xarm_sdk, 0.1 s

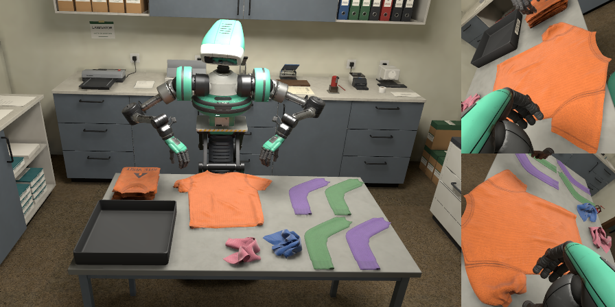R 389 -218 140, -5 -10 -99, 42 90 -11, 42, tips 15 19 124, 21 75 125, 4 76 125, -12 76 122, -27 78 109. L 371 224 145, -4 9 -99, -41 91 10, 43, tips 15 -17 124, 21 -75 126, 4 -76 125, -12 -76 122, -28 -78 109. Base. Camera 2068 -86 1012, -90 6 -44, 5 100 3
right.set_servo_cartesian([388.6, -218.5, 140.5, -173.8, -0.2, 155.1])
right.set_gripper_position(370)
right.move_thumb(15.1, 18.6, 124.3)
right.move_index(20.8, 75.0, 125.4)
right.move_middle(4.0, 75.8, 125.3)
right.move_ring(-12.2, 76.3, 121.8)
right.move_little(-27.3, 78.2, 109.4)
left.set_servo_cartesian([370.7, 223.6, 144.9, 174.2, -0.1, -155.8])
left.set_gripper_position(381)
left.move_thumb(15.3, -17.5, 124.3)
left.move_index(21.2, -75.3, 125.6)
left.move_middle(3.6, -75.8, 125.2)
left.move_ring(-12.3, -76.4, 122.1)
left.move_little(-27.6, -78.0, 109.4)
base.move(0.0, 0.0, 0.0)

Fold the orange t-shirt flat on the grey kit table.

right.set_servo_cartesian([375.3, -216.9, 107.1, -176.3, -0.1, 162.6])
right.set_gripper_position(343)
right.move_thumb(15.1, 21.6, 124.3)
right.move_index(20.9, 73.6, 125.4)
right.move_middle(4.0, 74.2, 125.3)
right.move_ring(-12.2, 74.8, 121.8)
right.move_little(-27.3, 77.2, 109.4)
left.set_servo_cartesian([348.7, 220.2, 112.6, 176.7, -0.1, -162.9])
left.set_gripper_position(338)
left.move_thumb(15.3, -22.5, 124.3)
left.move_index(21.2, -72.3, 125.6)
left.move_middle(3.6, -74.8, 125.2)
left.move_ring(-12.3, -76.3, 122.1)
left.move_little(-27.6, -77.5, 109.4)
base.move(0.1, 0.0, 0.0)
